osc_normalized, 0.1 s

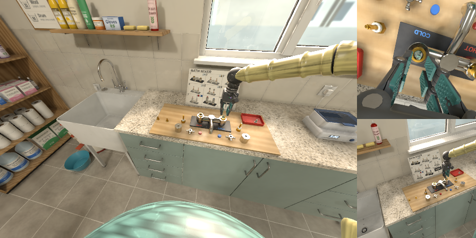R 790 -188 133, -1 0 -100, 6 100 0, 26. Base. Camera 133 13 612, 74 12 -66, 16 -99 0

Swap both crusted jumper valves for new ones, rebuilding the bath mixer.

[0.003, -0.001, -0.028, 0.000, 0.000, 0.000, 0.53, 0.000, 0.000, 0.000]
